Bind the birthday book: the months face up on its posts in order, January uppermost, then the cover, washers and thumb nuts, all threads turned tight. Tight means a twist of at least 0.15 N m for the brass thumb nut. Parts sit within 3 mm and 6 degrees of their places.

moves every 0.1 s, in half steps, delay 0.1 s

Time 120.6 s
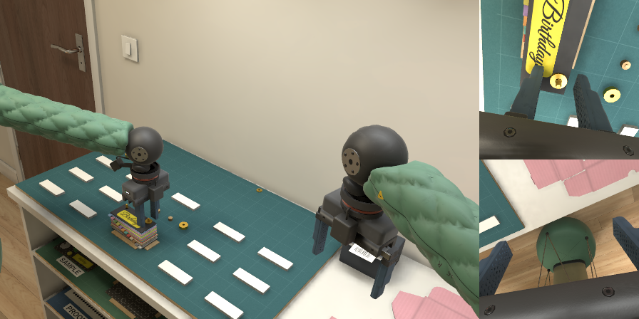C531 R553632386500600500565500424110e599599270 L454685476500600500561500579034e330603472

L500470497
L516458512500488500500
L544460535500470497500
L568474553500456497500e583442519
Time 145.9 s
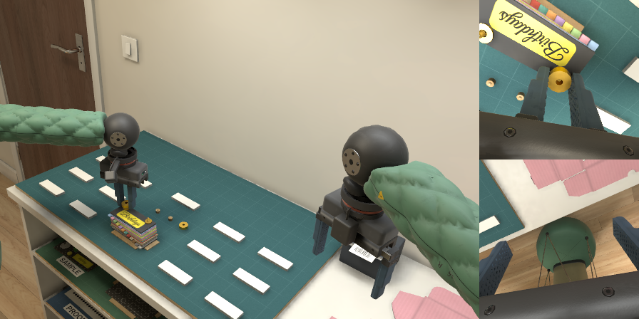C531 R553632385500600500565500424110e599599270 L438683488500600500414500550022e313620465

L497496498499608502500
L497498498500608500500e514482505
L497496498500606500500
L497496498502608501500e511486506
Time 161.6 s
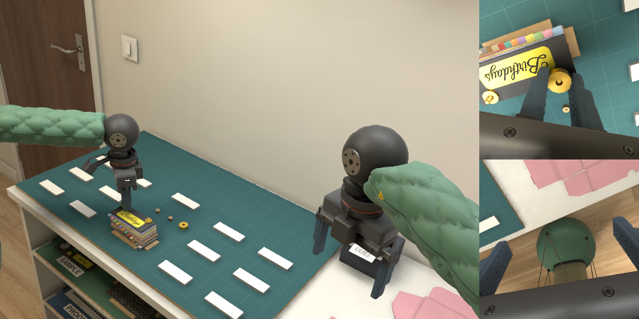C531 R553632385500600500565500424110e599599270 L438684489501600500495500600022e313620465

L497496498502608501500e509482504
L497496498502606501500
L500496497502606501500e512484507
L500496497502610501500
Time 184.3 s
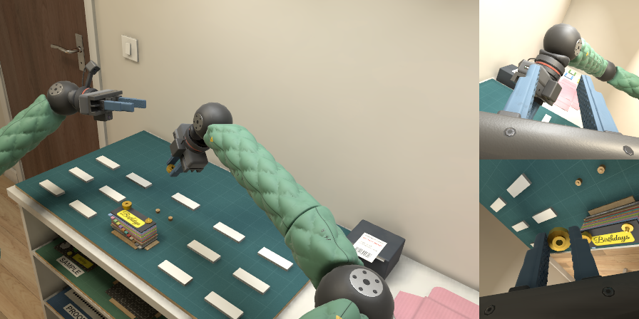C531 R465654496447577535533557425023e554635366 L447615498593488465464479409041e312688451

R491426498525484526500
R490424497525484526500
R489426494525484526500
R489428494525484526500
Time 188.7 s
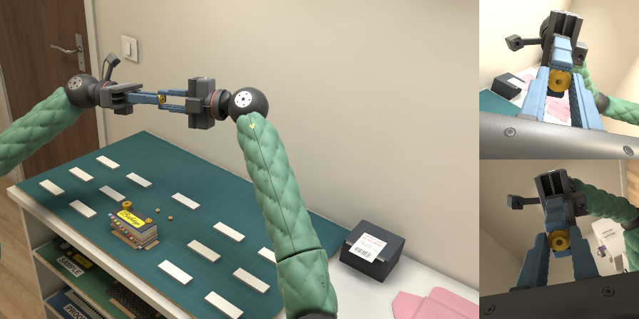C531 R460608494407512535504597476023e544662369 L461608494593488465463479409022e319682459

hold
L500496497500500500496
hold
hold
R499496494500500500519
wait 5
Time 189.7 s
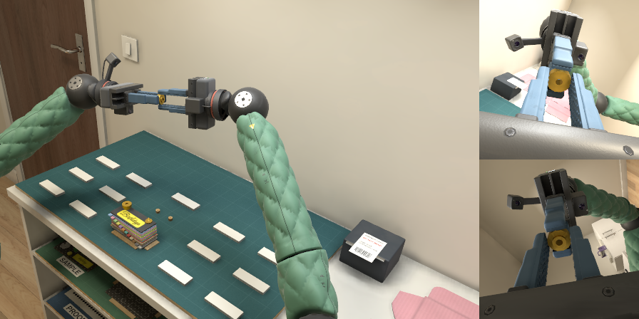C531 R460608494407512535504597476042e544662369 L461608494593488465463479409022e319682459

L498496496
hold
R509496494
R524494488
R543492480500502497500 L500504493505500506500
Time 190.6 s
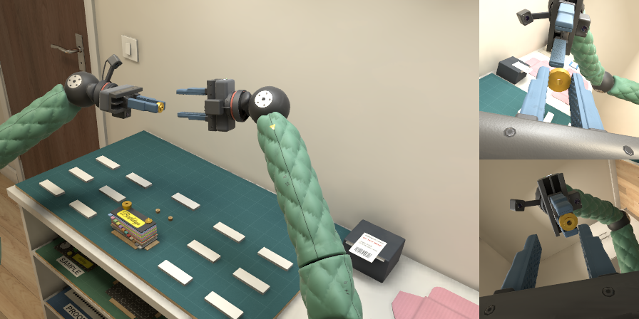C531 R475609488410523537511594469042e556657361 L461615491593506463464483408022e314673459

R546526462477512470500e550438467 L492550477521508536500
R544536461477512470500e549440462 L492552477522508534500
R541538458477512470500e541444466 L492548477522506534500
R540540460477512470500 L491548478522506534500
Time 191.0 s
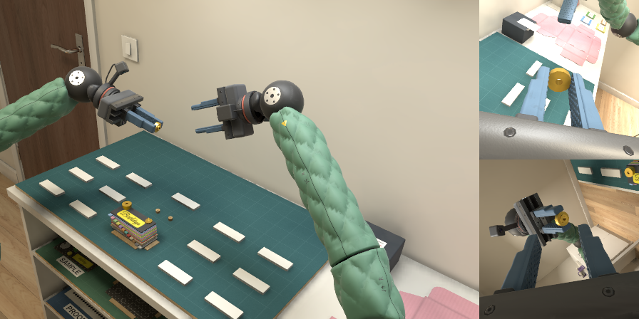C531 R485617481421548539527584452042e568644352 L459627487585535461463487408022e309660459

R538540459477510470500 L490548480521506536500
R540540457477512470500 L490548480521508536500
R539540454477512470500 L490548477521508536500
R541538456477512470500 L488548479522506534500
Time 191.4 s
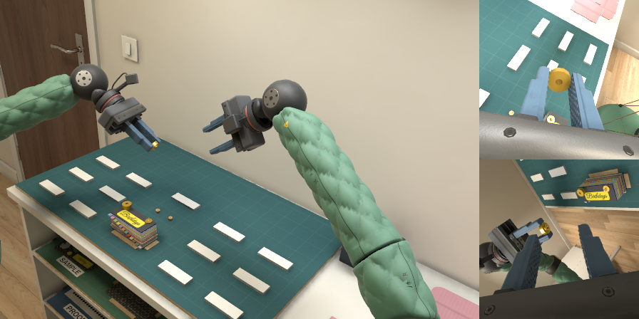C531 R493626472437569536538567437042e575633344 L458638483571560464461492408022e308647461

R540538457477512470500 L487546480522506534500
R538538456477510470500 L487546480520508533500
R541538456477510470500 L487546480519506534500
R541536456479512472500 L487546480521506536500
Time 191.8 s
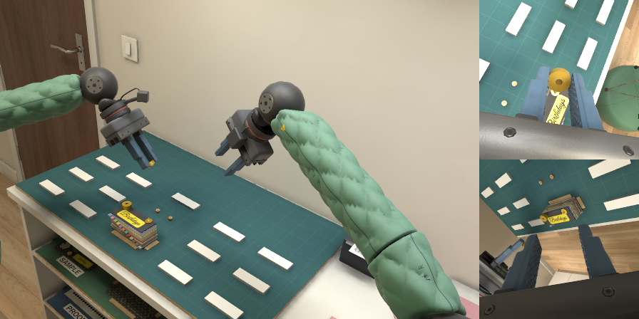C531 R502635464456586527545547424042e578623339 L455649480553580472459496409022e308632462

R540536453477512470500 L487544480522506534500
R542536454477512470500 L488542483522508534500
R540534453477512470500 L489544484521508536500e540372507
R540536453477512470500 L491544488521506536500e558370509
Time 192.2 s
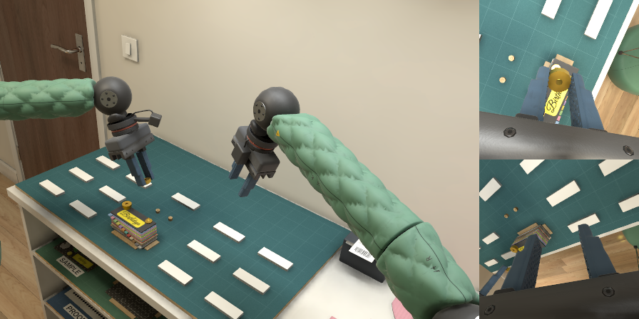C531 R511644453480597514544521413042e580615336 L453660477526596485454499411022e313608463

R542534454477512470500 L496544489520506533500
R537530458480510473500 L497542490520506533500
R528520466484508478500 L500542493520506530500
R520512477490506487500e491484508 L502540494514504521500
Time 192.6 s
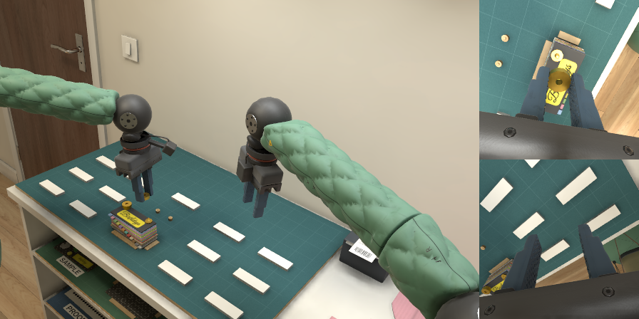C531 R518650446497600502540503409042e579608334 L453669476505600498451500413022e327584464

R508504489495502494500 L505536494507502510500
L504524495
L502508497
hold
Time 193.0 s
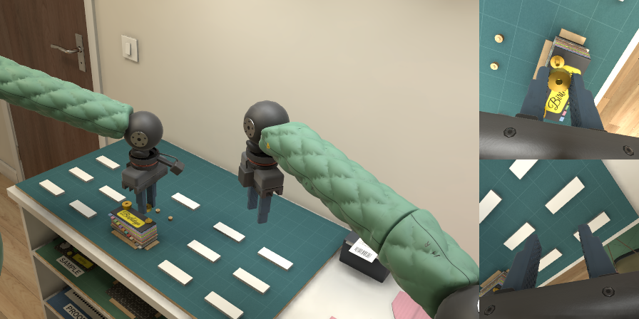C531 R519651445500600500540500408042e579606334 L454675475500600501450500414022e333580465

hold
hold
hold
hold
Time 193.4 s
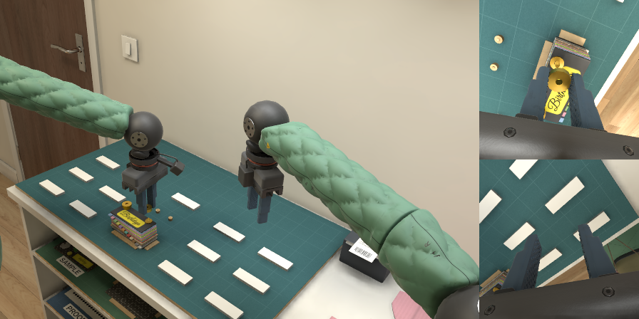C531 R519651445500600500540500408042e579606334 L454675475500600501450500414022e334580465

R498498499 L498496499
L500496500
R500498497
hold
hold
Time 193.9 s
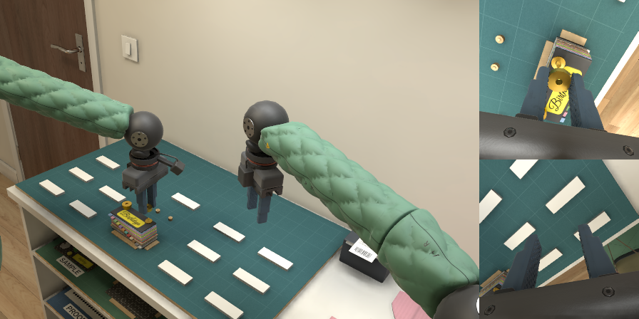C531 R519651445500600500540500408042e579606334 L454675475500600500450500413022e334580465

L500510497
L500524497
L498528499
L498526499
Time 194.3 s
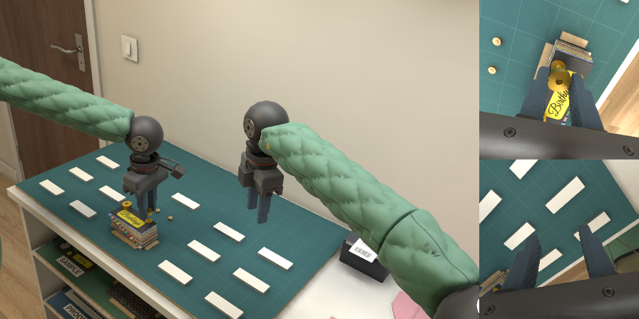C531 R519651445500600500540500408042e579606334 L454679475500600500450500413022e335581466

L500522497
L500514497
hold
L498510496498500499505
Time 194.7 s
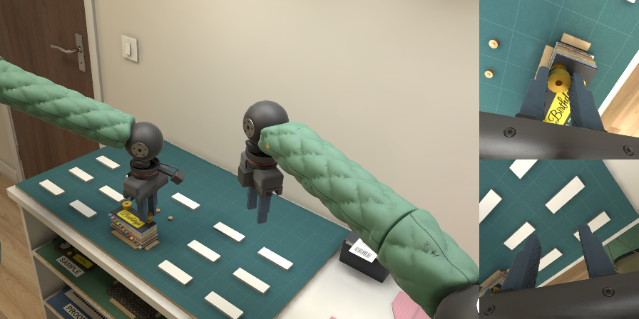C531 R519651445500600500540500408042e579606334 L454682476500600501450501413023e336581467

hold
hold
hold
hold
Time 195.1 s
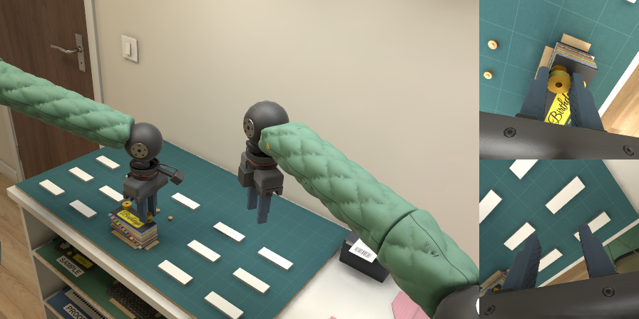C531 R519651445500600500540500408042e579606334 L454682476501600500450501413022e335582467

hold
L500498497
L500492497
hold
L499492494
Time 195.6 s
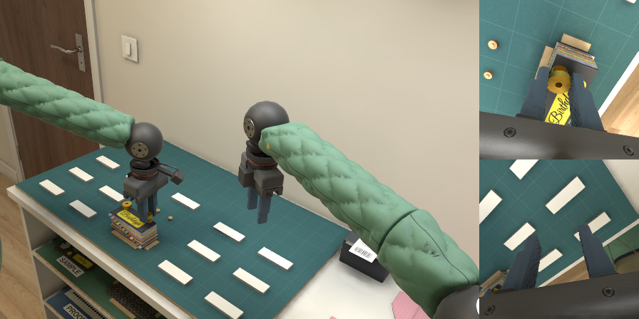C531 R519651445500600500540500408042e579606334 L454682476501600500450500414022e335582467

hold
hold
L498500499
L498502499
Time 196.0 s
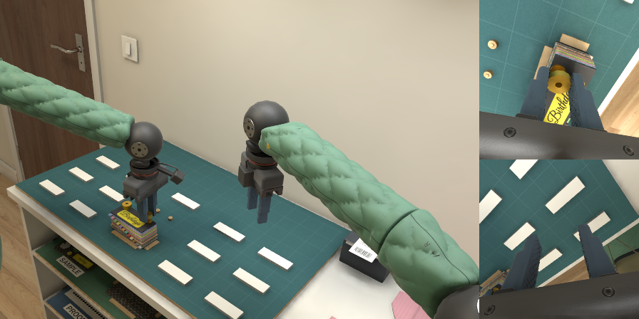C531 R519651445500600500540500408042e579606334 L454682475501600500450500414022e335582467

L500502497
hold
L500498497
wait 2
L500494497
L500490497
L500490497
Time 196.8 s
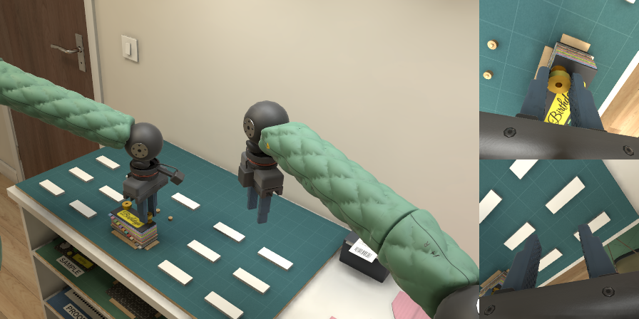C531 R519651445500600500540500408042e579606334 L454682476501600500450500413022e335582467

hold
hold
hold
L487488500
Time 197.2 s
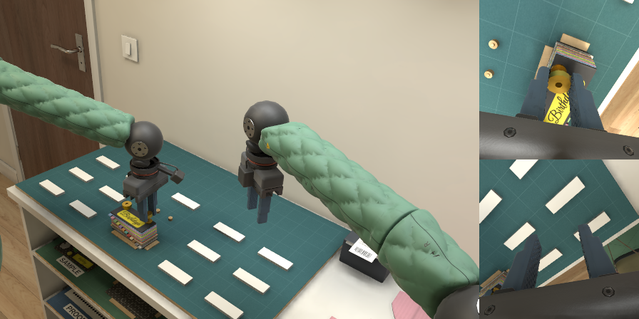C531 R519651445500600500540500408042e579606334 L454681476501600500450500414022e335582467

L475482504
L461494506e462536497
L455512506e463546500
L469524502e485532504
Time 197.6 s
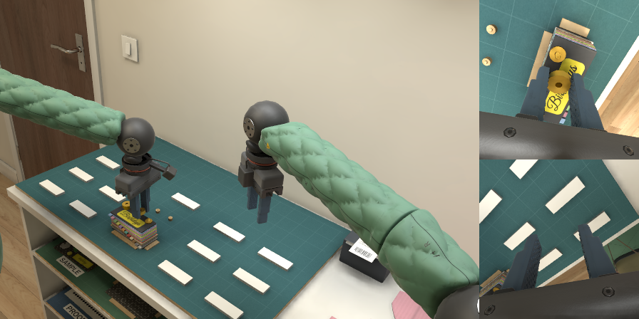C531 R519651445500600500540500408042e579606334 L447681477501600500450501413022e325589465

L488522499e510508507
L500512497e518498509
hold
L498498496
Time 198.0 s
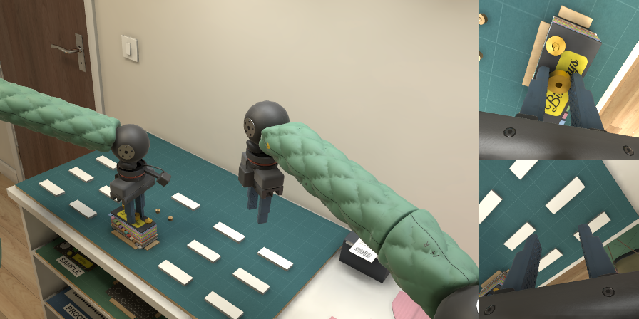C531 R520651445500600500540500408042e579606334 L446685477500600500450500413022e325591465

hold
L497498498500500500511
hold
L500498497
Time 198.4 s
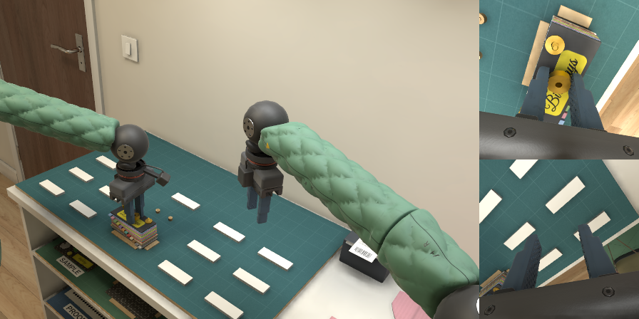C531 R519651445500600500540500408042e579606334 L445685477501600500450500414033e325591465

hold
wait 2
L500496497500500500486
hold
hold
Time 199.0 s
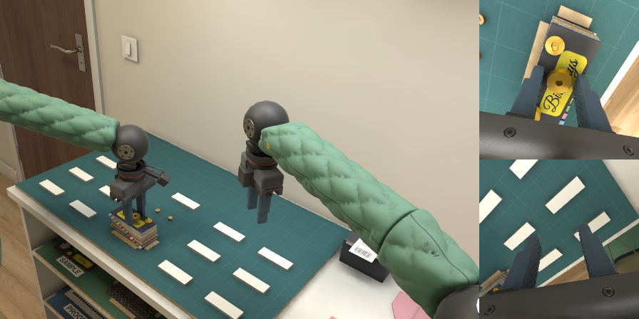C531 R519651445500600500540500408042e579606334 L446685477500600500450500414022e325591465

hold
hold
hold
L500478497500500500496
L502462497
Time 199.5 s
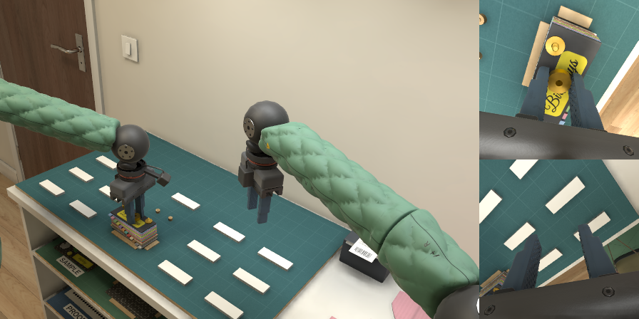C531 R519651445500600500540500408042e579606334 L446682477500600500450500414022e325591465

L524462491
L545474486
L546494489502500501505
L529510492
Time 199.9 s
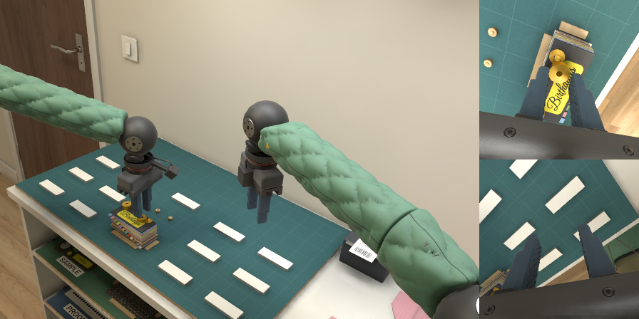C531 R520651445500600500540500408042e579606334 L454679476500600500450500414018e334581466

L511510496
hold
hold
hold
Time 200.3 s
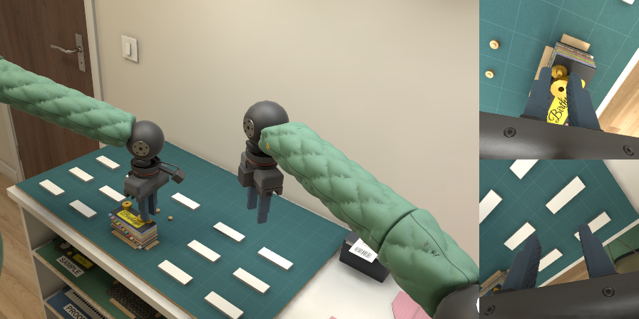C531 R519651445500600500540500408042e579606334 L454681475500600500450500413018e335581467

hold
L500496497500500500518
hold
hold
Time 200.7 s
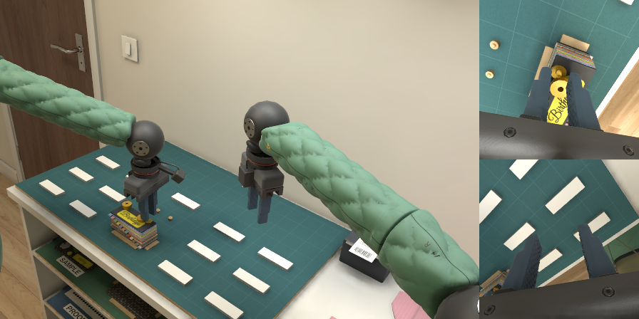C531 R519651445500600500540500408042e579606334 L454681475500600500450500414018e336581467

hold
hold
hold
L498498499500498500500
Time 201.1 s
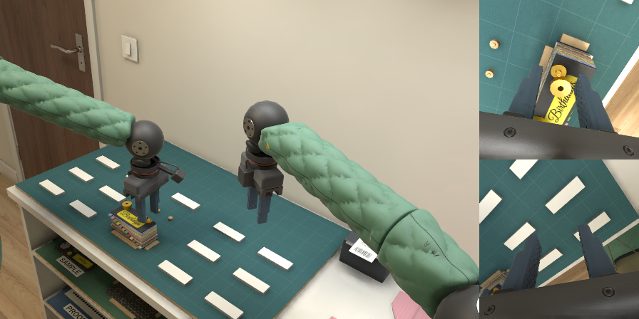C531 R519651445500600500540500408042e579606334 L454680475500600500450500413036e335581467

L488498499500492500500
L479498502500486500500
L477504500500486500500
L483510500500490500500
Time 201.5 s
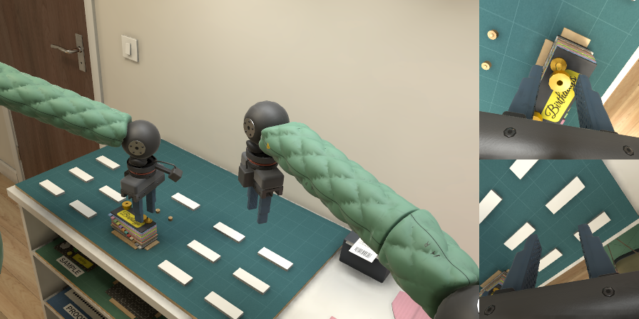C531 R519651445500600500540500408042e579606334 L451681476500600500457500410036e332583466

L491516498
L496516499
hold
L500500497
